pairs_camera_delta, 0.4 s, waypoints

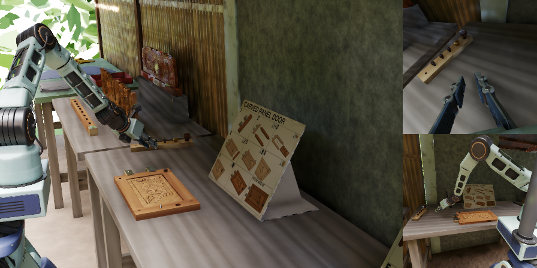R -199 38 2218, 45 40 80, 85 10 -52, 26. Base. Camera 686, -5 -96 -26

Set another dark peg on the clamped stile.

position x=-48 y=-38 z=+147 rotation rx=-1.9 ry=-6.7 rz=-0.9 | base forward=+0 left=+0 turn_left=+0.0
